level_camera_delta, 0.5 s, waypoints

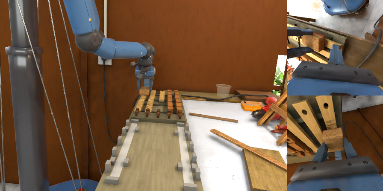R 18 268 1281, 4 90 43, -100 0 9, 50. L 27 284 1369, -4 89 -46, 8 46 88, 0. Base. Camera 349, 1 24 97, 100 -4 0

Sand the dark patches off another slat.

R501505511499500500490 L500503500501501500500 B500500500
